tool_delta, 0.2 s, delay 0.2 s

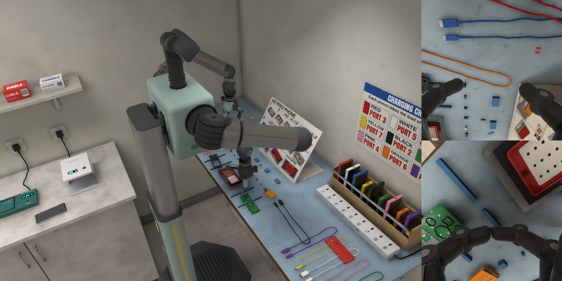R 57 1186 1216, 0 100 0, 15 0 99, 0, tips 0 -11 129, 23 91 139, 0 7 131, -23 89 139. L 14 1074 1647, 0 100 1, 90 0 43, 64, tips 0 41 140, 23 -101 130, 0 -40 141, -23 -103 129. Base. Camera 2066, -6 59 81, 99 10 0

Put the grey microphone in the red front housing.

R504503490500500482499t500504498i500500500m500495497r500494503 L500500500500500500499t500500500i500499499m500499500r500500500 B500500500
